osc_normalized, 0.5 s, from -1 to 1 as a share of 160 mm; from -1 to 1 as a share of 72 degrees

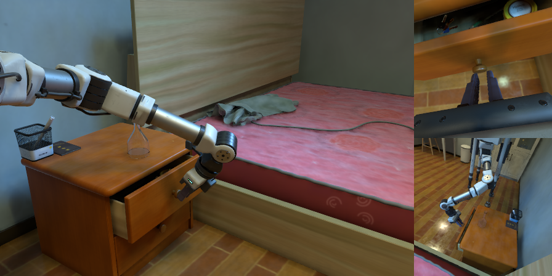R 773 53 266, -4 59 -81, 100 6 0, 16. Camera 59 -550 791, 76 55 -35, 59 -81 0

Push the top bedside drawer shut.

[-0.017, 0.282, -0.004, 0.005, -0.007, 0.000, 0.71]
